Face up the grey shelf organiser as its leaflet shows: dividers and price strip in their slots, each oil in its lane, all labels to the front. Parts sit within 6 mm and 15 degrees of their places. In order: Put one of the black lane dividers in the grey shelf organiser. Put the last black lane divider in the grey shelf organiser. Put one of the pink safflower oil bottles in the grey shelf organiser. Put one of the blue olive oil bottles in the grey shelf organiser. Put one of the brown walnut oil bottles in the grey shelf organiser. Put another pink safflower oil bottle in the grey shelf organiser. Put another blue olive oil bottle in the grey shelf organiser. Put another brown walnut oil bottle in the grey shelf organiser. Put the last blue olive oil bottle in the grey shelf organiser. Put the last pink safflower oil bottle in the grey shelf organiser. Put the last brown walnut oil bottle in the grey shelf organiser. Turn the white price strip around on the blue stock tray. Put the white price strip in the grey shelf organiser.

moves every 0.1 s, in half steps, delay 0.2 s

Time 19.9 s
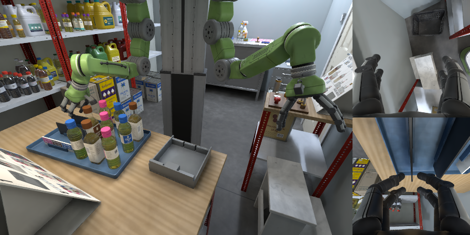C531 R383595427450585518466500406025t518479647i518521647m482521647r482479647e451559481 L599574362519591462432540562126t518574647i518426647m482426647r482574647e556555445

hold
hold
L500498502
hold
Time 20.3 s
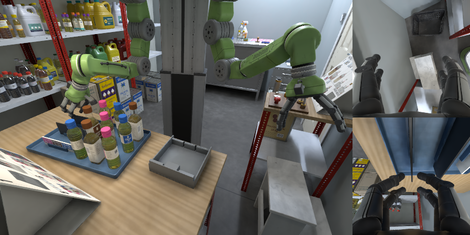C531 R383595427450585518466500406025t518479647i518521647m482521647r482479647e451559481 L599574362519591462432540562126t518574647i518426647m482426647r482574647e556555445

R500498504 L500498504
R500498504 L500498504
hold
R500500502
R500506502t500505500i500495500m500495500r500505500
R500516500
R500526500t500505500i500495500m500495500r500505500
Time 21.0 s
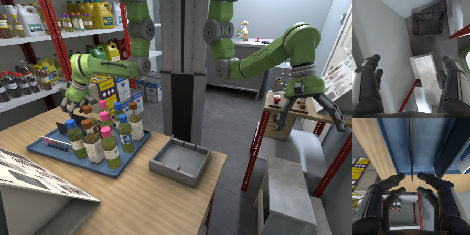C531 R383595427450585518466500406025t518479647i518520647m482520647r482479647e451559481 L599574362519591462432540562126t518574647i518426647m482426647r482574647e556555445

R500534500t500505500i500495500m500495500r500505500
R500534502t500505500i500495500m500495500r500505500
R500528502t500505500i500495500m500495500r500505500
R500518500t500505500i500495500m500495500r500506500
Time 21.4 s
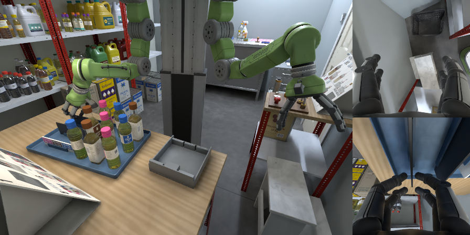C531 R383601427450585518466500406012t518487647i518514647m482514647r482486647e451559482 L599574362519591462432540562126t518574647i518426647m482426647r482574647e556555445

Rt500505500i500495500m500495500r500506500
Rt500505500i500495500m500495500r500506500
Rt500501499i500498499m500498499r500502499
Rt500509495i500486493m500486493r500513493
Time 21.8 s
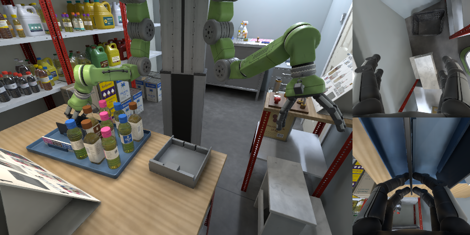C531 R383604427450585518466500406002t518492647i518509647m482509647r482491647e451560482 L599574362519591462432540562126t518574647i518426647m482426647r482574647e556555445

Rt500517490i500474485m500474485r500525485
Rt500523486i500468479m500468479r500532479
Rt500522487i500469480m500469480
hold
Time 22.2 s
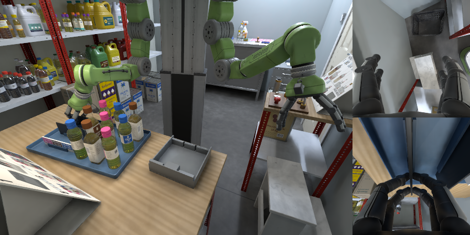C531 R383604427450585518466500406000t518494646i518507646m482507646r482494646e451560482 L599574362519591462432540562126t518574647i518426647m482426647r482574647e556555445

Rt500521488
hold
R500490502
R500474502
R500450502500498500500
R498424500500492500500
R500404498500486500500
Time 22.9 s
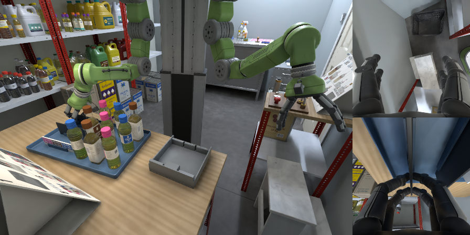C531 R383601427450585518466500406000t518494646i518507646m482507646r482494646e451559482 L599574362519591462432540562126t518574647i518426647m482426647r482574647e556555445

R501394494500482500500
R507390489500478500500
R516392484502476500500
R531398477502474500500
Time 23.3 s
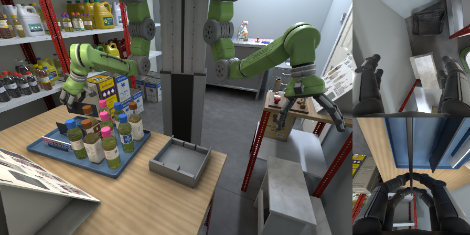C531 R383580425448585512477499403000t518494646i518507646m482507646r482494646e450557479 L599574362519591462432540562126t518574647i518426647m482426647r482574647e556555445

R546406469500474500500
R561422460500472500500e501458488 Le500502500
R574438452500470500500
R586456449502470498500
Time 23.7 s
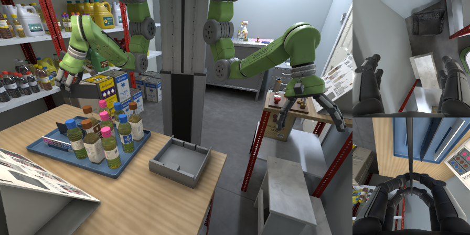C531 R390560419446584502495499400000t518494646i518507646m482507646r482494646e449551475 L599574362519591462432540562126t518574647i518426647m482426647r482574647e556555445

R591474446500468498500
R593486444500468498500
R595498444500468498500
R595504444500466498500
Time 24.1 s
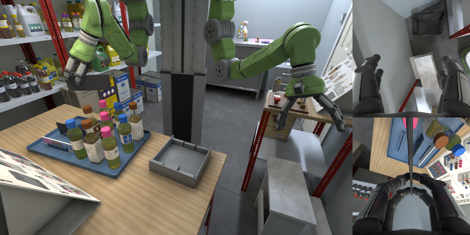C531 R408552408447584490518500402000t518494646i518507646m482507646r482494646e451545474 L599574362519591462432540562126t518574647i518426647m482426647r482574647e556555445

R595510444498466498500
R597514444498466498500
R597518446500466498500
R595524446500468498500
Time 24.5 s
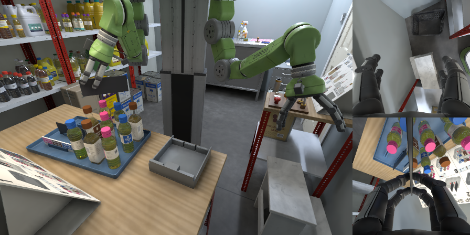C531 R428553395451584479540500408000t518494646i518507646m482507646r482494646e454545470 L599574362519591462432540562126t518574647i518426647m482426647r482574647e556555445

R594528448500468498500
R594532450498468498500
R592534450498468498500
R592538452498470498500
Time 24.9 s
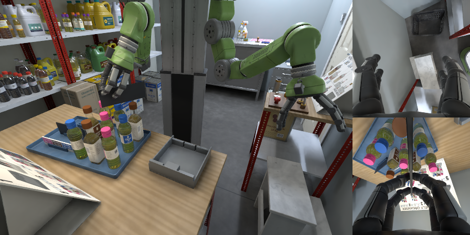C531 R448558384457585469560501420000t518494646i518507646m482507646r482494646e458547465 L599574362519591462432540562126t518574647i518426647m482426647r482574647e556555445

R592542454500470500500
R590546454500472500500
R588548453498474498500
R585554457498476498500
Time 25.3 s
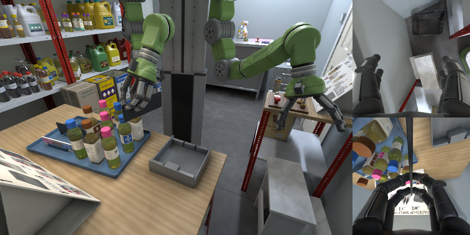C531 R467566373464585461575501434000t518494646i518507646m482507646r482494646e463548460 L599574362519591462432540562126t518574647i518426647m482426647r482574647e556555445

R583562461498476498500
R572566466498478498500
R557568472498482498500
R538560482498488498500
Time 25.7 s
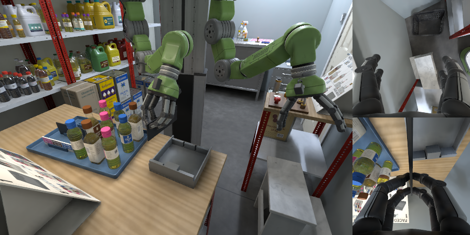C531 R485578364471585455585501447000t518494646i518507646m482507646r482494646e468549456 L599574362519591462432540562126t518574647i518426647m482426647r482574647e556555445

R519548492498492498500
R506530499
R500514502
hold
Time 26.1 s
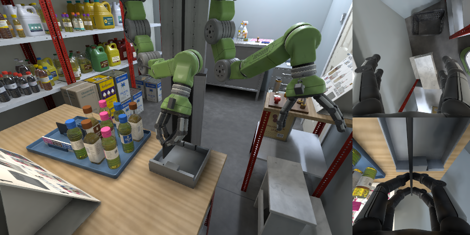C531 R492589360475585453589501454000t518494646i518507646m482507646r482494646e469550455 L599574362519591462432540562126t518574647i518426647m482426647r482574647e556555445

hold
R500498502
R500500502
R498504500
R496508500i500469480r500530481
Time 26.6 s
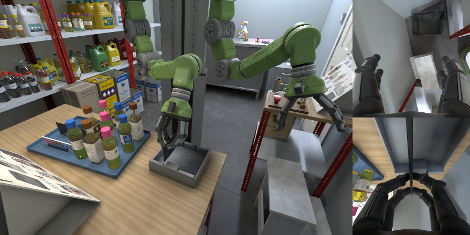C531 R493590360475584452589500454000t518494646i518507646m482507646r482494646e469550455 L599574362519591462432540562126t518574647i518426647m482426647r482574647e556555445

R496510500
R496512502
R498510502
R498510502
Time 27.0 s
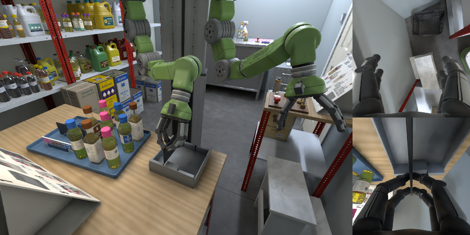C531 R492592359475584452589500454000t518494646i518507646m482507646r482494646e469550455 L599574362519591462432540562126t518574647i518426647m482426647r482574647e556555445

R498510500
R496510500
R498510500
R498510502
